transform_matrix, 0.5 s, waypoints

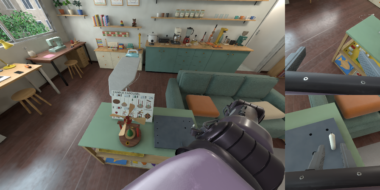R 205 -649 94, 48 -64 -60, -80 -61 0, 32. L 240 397 347, 83 -2 -56, 7 -99 13, 110. Base. Head -34 43. Camera 135 -32 873, 60 -42 -69, -56 -83 1
right matrix: 0.365 -0.795 0.484 0.205 -0.477 -0.606 -0.637 -0.649 0.800 0.002 -0.601 0.094; gripper: 0.032
left matrix: 0.553 0.067 0.830 0.240 0.147 -0.989 -0.018 0.397 0.820 0.132 -0.557 0.347; gripper: 0.110
base: 0.000 0.000 0.000
head: -0.596 0.752

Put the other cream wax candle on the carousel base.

right matrix: 0.366 -0.795 0.484 0.231 -0.476 -0.607 -0.637 -0.683 0.800 0.003 -0.601 0.061
left matrix: 0.553 0.068 0.830 0.240 0.147 -0.989 -0.017 0.397 0.820 0.132 -0.557 0.347
head: -0.594 0.753
